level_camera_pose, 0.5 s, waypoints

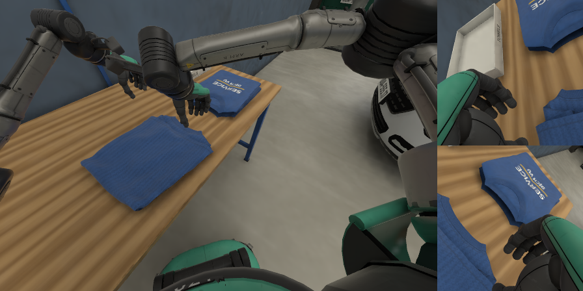R -73 288 335, -1 100 0, 24 0 97, 40, tips 15 19 125, 21 74 125, 4 75 126, -13 75 121, -27 77 109. L -268 288 463, -1 100 0, -32 0 -95, 40, tips 15 -19 125, 21 -75 126, 4 -74 125, -13 -75 122, -28 -77 109. Base. Head -15 42. Camera 448, 3 78 62, 100 -4 0
R482572334499600500524500597040t500500500i500500500m500500500r500500500l500500500 L433572366499600500468500405040t500500500i500500500m500500500r500500500l500500500 B500500500 E500500

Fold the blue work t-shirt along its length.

R487580333499600499532501595031t500505499i500497499m500498500r500498500l500498500 L433579368499600499463499407031t500495499i500504499m500501500r500502500l500502500
